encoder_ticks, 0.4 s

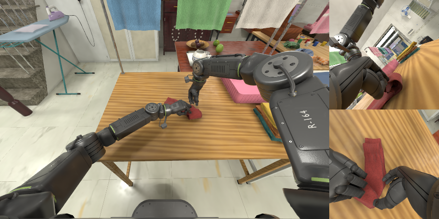R joints 103 16 -134 56 126 -65 14, 596 -161 841, -58 -14 -80, 78 20 -59, 50, tips 13 8 104, 18 71 105, 3 71 106, -11 71 102, -23 73 92. L joints 48 16 -67 73 135 -25 -88, 546 -132 821, 18 -72 -67, -17 65 -74, 0, tips 17 -37 68, 15 -41 105, 5 -37 62, -9 -34 56, -19 -32 50. Torso joints 638. Base. Head 0 48. Camera 134 0 1306, 67 0 -75, 0 -100 0
3220,2225,522,2687,3477,1305,2203,50,13,8,104,18,71,105,3,71,106,-11,71,102,-23,73,92,2599,2230,1289,2883,3589,1760,1048,0,17,-37,68,15,-41,105,5,-37,62,-9,-34,56,-19,-32,50,638,0,0,2048,2048,2595

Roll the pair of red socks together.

3300,2348,546,2921,3307,1455,2352,50,13,9,104,18,71,105,4,71,105,-11,71,102,-23,72,92,2599,2230,1288,2883,3588,1761,1049,0,17,-37,67,15,-41,105,5,-37,63,-9,-33,56,-19,-32,50,638,0,0,2048,2048,2595
